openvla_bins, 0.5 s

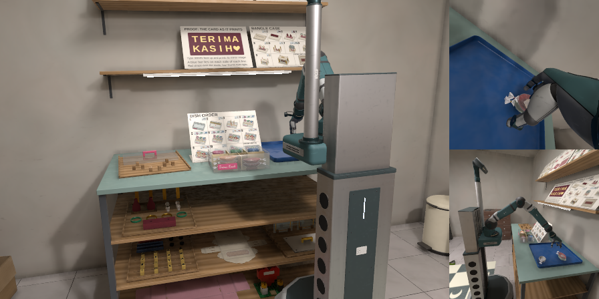R 430 -90 2025, 1 97 22, 1 -22 97, 50, tips 15 2 125, 15 91 126, 6 43 74. Base. Camera 466, -3 -98 -22

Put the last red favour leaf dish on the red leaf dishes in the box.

166 121 162 128 134 124 134 128 128 128 128 128 128 128 128 128 128 128 128
